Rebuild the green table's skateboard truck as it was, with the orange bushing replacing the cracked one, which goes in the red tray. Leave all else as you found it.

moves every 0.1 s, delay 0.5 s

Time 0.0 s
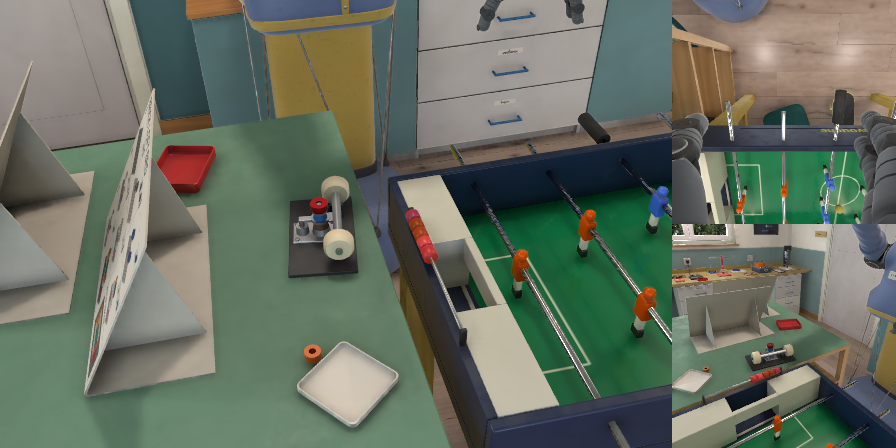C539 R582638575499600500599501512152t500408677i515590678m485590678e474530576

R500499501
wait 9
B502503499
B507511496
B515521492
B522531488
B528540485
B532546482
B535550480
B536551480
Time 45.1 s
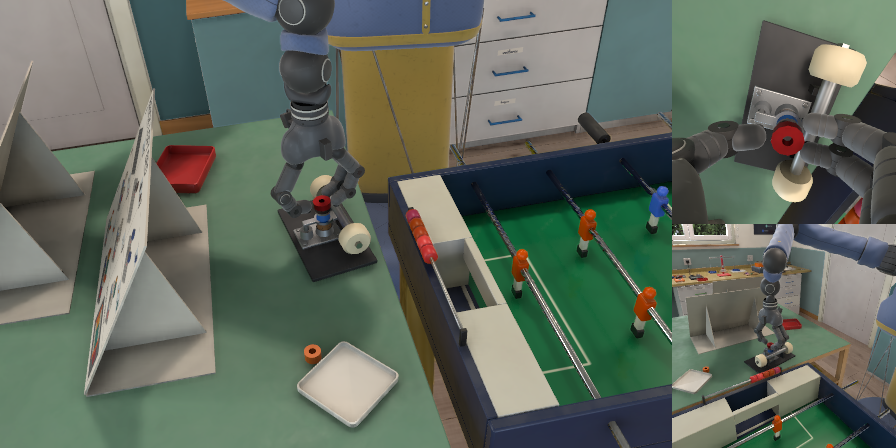C539 R477682492500600500592500538033t500472658i515527660m485527660e390565548

R502498501500513500500
Rm500498500
R500499501m500499500
hold
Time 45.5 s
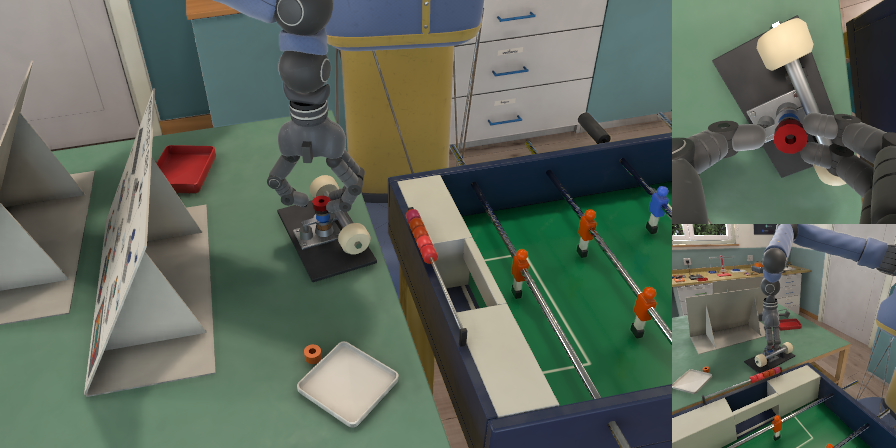C539 R477683492500600500597500474033t500472658i515527660m485527660e390565548

hold
R502498500t500501500i500498499
Rt500505501i500494500
R502499500i500495500
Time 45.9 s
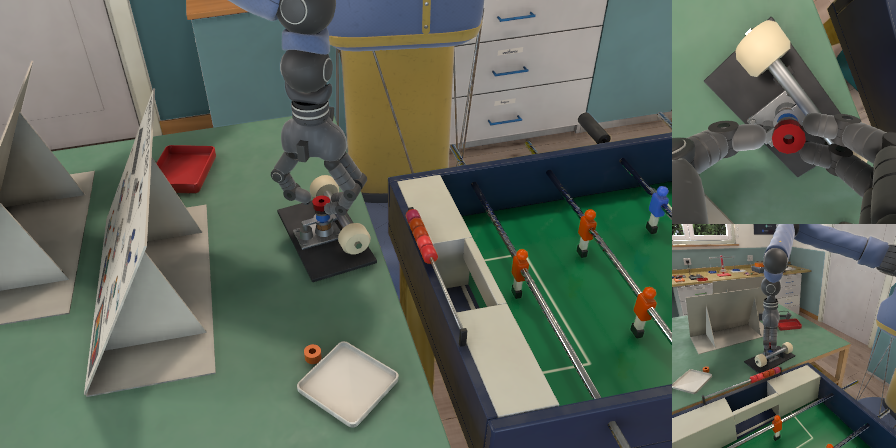C539 R477683492500600500593500463032t500472658i515527660m485527660e391562548

R502499500t500504500i500495500
R502499500500499500500t500503500i500501500
Rt500499499i500499499m500498499
R501498501500498500500t500502497i500496498m500496498
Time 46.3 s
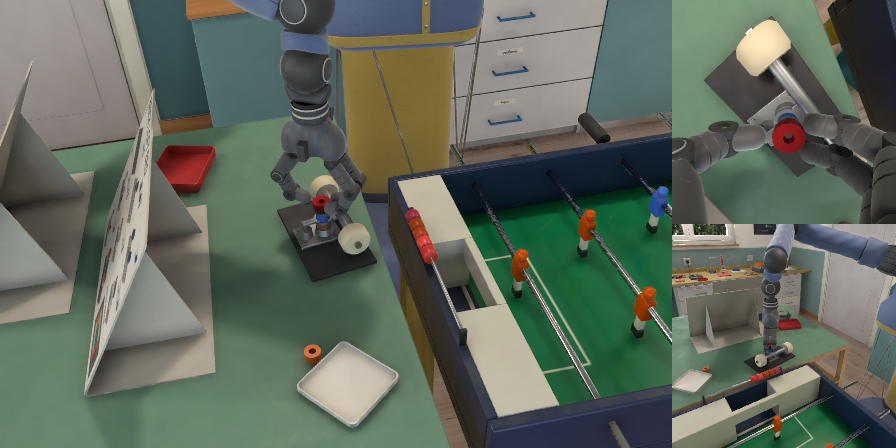C539 R477682492500600500593500463030t500473658i515525660m485527660e391562548

R501498501500496500500t500503497i500495498m500495498
R501498501500488500500e501497500
R501498501500477500500t500503499i500495498
R501498500500465500500
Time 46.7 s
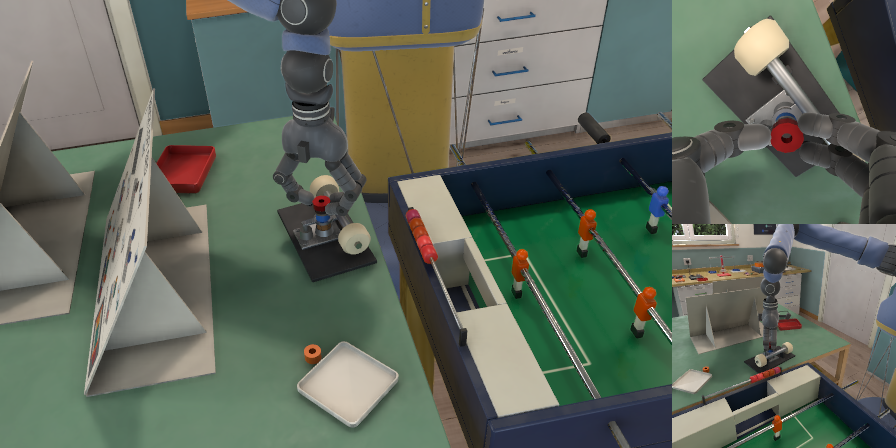C539 R478683492500600500593500464026t500476659i515523660m485525660e391562548

R501498500500455500500t500504498m500497499e504492500
R501498500499451501500t500505498i500495498m500496499
R502498500499450501500t500506498i500494498e506488500
R502498501500450500500
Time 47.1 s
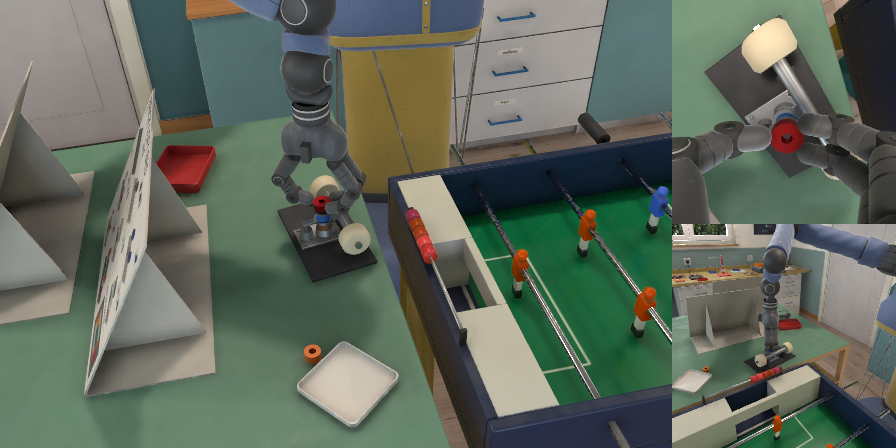C539 R478683492500600500598500482023t500477658i515521660m485523659e392561548

R502498501500451500500i500494498m500495498e505489501
R501498500499451500500t500506498
R501498500499451501500
R501498501500451501500e509489499
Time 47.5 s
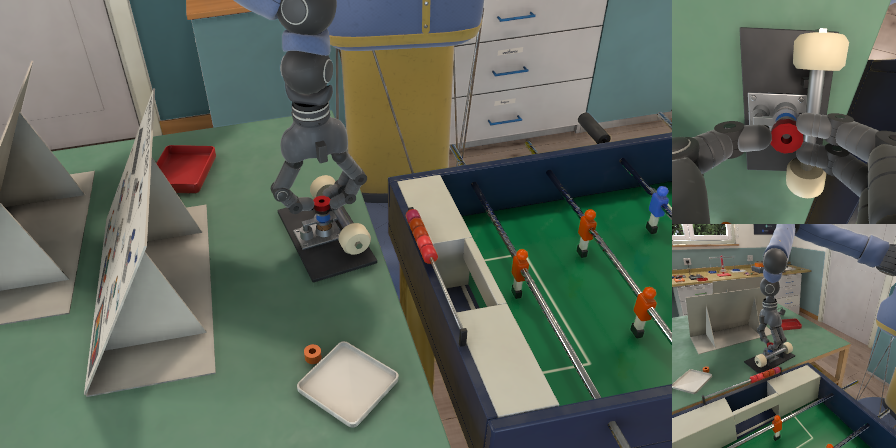C539 R478683491500600500586500550022t500477658i515520660m485523659e394556548

R502499501500451500500
R502499501500450500500e508489500
R502498501499451500500
R502498502499451501500e509488500
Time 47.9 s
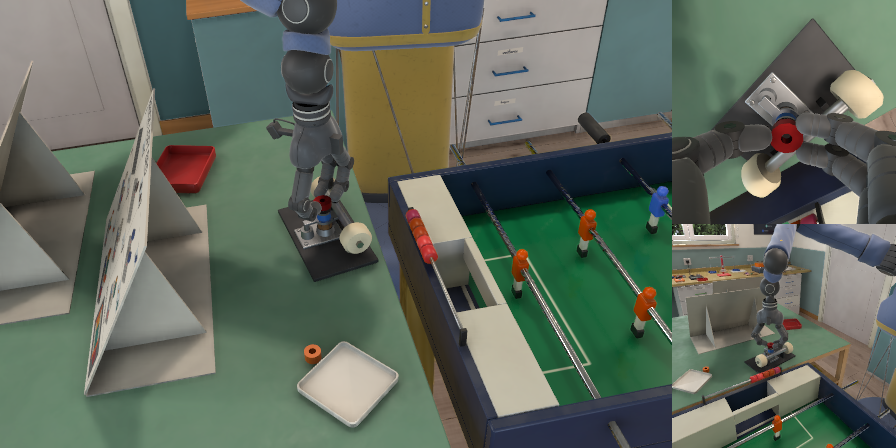C539 R478682491500600500530500596022t500477658i515520660m485523659e396551549

R502499502499451501500
R502499501500451500500e509487501
R501499501500450500500
R501499501500450500500
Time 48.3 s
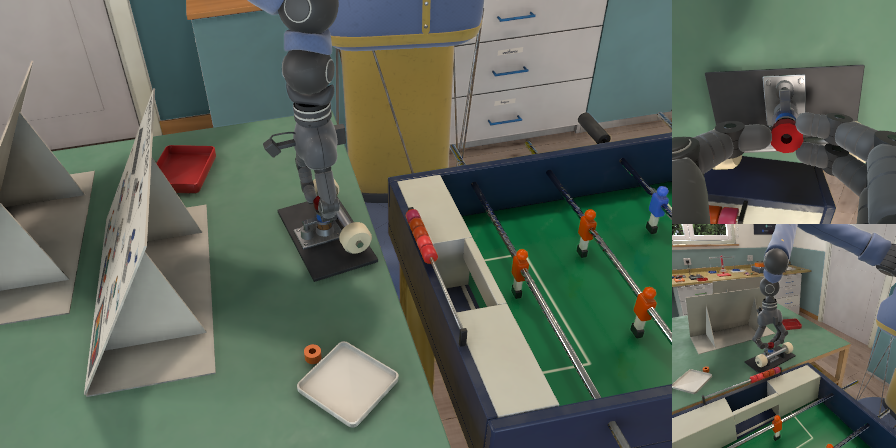C539 R478682491500600500457500590022t500477658i515520660m485523659e400545549

R501499502500451500500e510488501
R500499502499451500500
R501499502499451500500
R501499501500451501500e513488500
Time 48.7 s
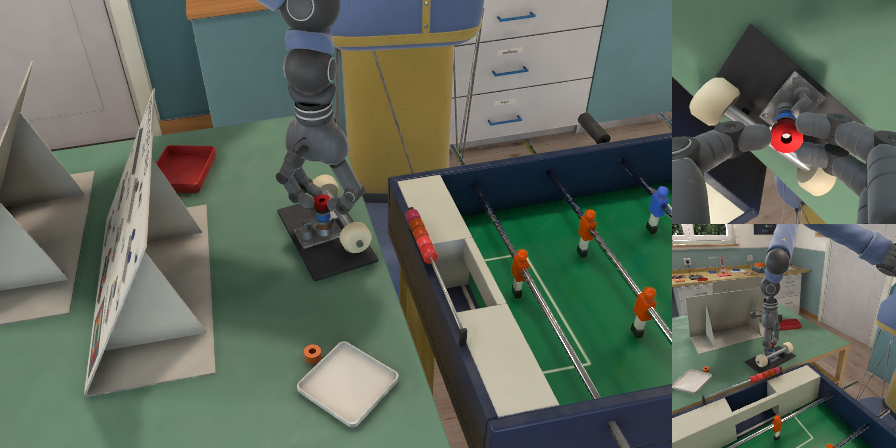C539 R479682491500600500407500537022t500477658i515520660m485523659e405539550

R500499501500453501500
R500499501500460500500e499502499
R500498501500471500500e486515498
R500499501500484500500
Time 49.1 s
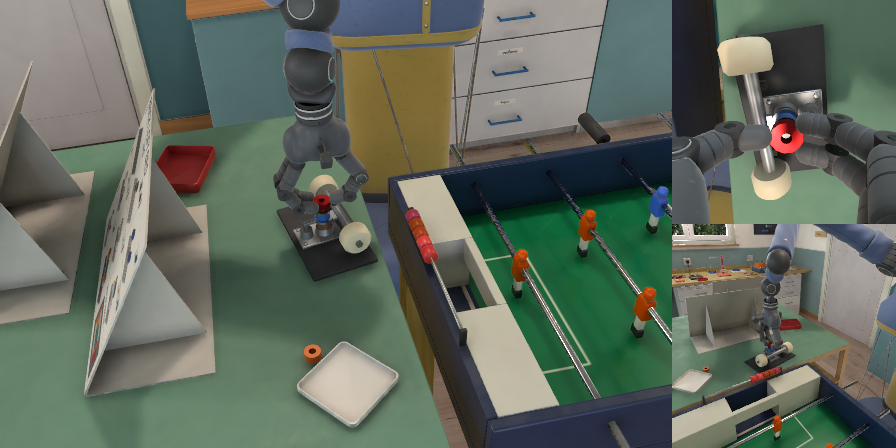C539 R479682492500600500406500465022t500477658i515520660m485523659e409533551

hold
hold
Rt500505499
Rt500504499i500496498m500496499
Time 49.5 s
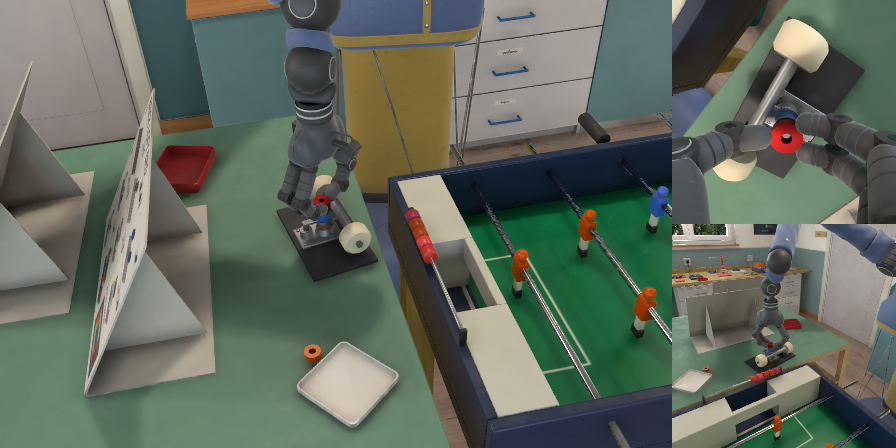C539 R478682492500600500445500417022t500477658i515520660m485523659e410532551

R500498500e495506499
Re493510498
R501497501e491510499
R501496501e491511499
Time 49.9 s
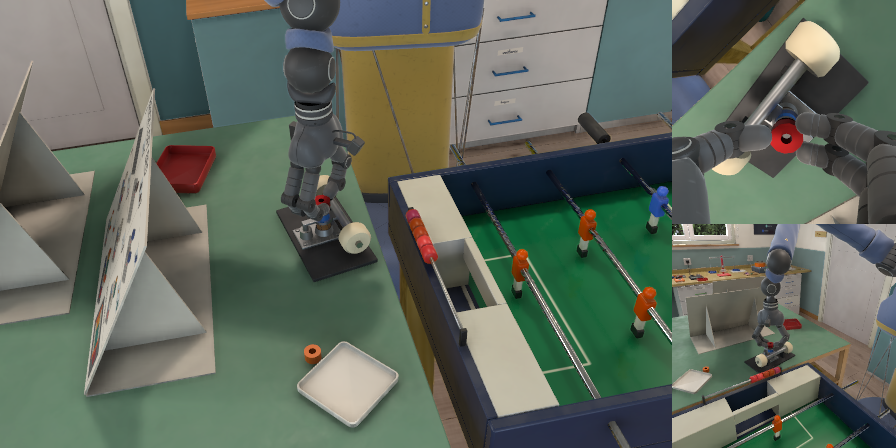C539 R478682492500600500446500416022t500477658i515520660m485523659e409532551

R501495501e493509499
R501495501
R501495501
hold
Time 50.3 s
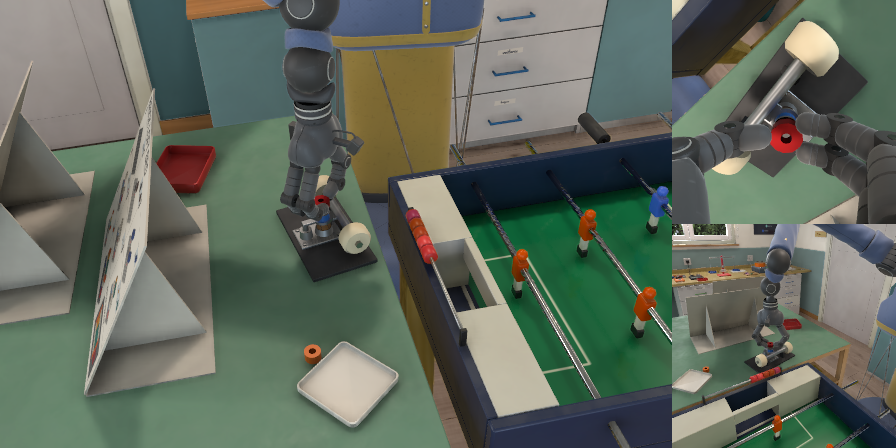C539 R478682492500600500446500416022t500477659i515520660m485523660e407535551

R501498501
hold
hold
R501495501
